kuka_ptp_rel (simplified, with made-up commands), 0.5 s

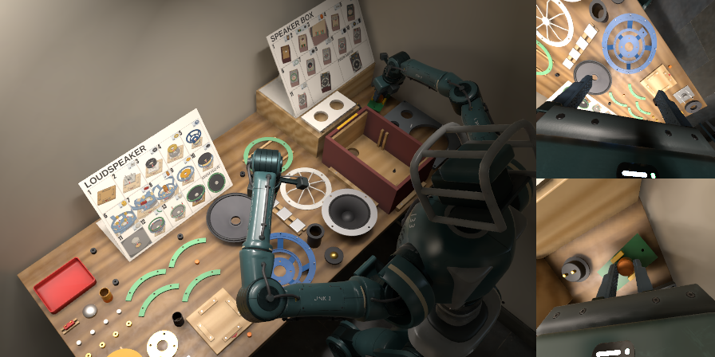R joints 92 44 -121 38 -66 59 5, 617 -511 45, 24 -6 -97, -25 -97 0, 28. L joints 124 56 -98 104 113 -105 82, 409 270 313, 1 0 -100, -54 84 0, 110. Torso joints 376. Base. Camera -107 750 1430, 43 -40 -81, -69 -73 0

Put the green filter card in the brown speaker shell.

R: PTP_REL {A1 2.25, A2 0.74, A3 -0.08, A4 1.33, A5 -0.84, A6 1.63, A7 0.64}
R: GRIP(1.0)
